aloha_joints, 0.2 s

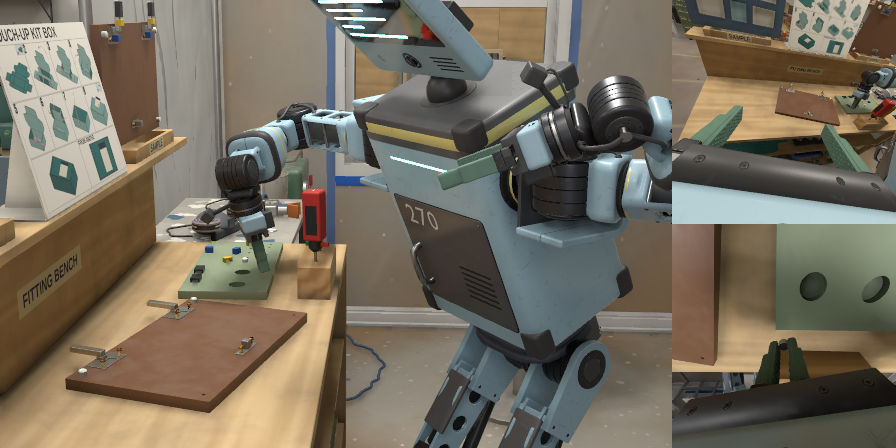R joints 107 90 -96 132 93 -88 57, 278 -389 74, -23 6 -97, -26 -96 0, 12. L joints 113 117 -58 135 145 -50 -32, 330 331 397, 61 -69 -39, -75 -66 -1, 110. Torso joints 427. Base. Camera 1011 1200 600, -48 -84 -24, -87 50 0
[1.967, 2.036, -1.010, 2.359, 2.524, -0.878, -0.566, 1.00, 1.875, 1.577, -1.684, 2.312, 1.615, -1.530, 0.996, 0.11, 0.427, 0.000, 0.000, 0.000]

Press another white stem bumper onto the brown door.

[1.967, 2.037, -1.014, 2.360, 2.524, -0.877, -0.569, 1.00, 1.877, 1.409, -1.685, 2.350, 1.614, -1.519, 1.137, 0.00, 0.428, 0.000, 0.000, 0.000]
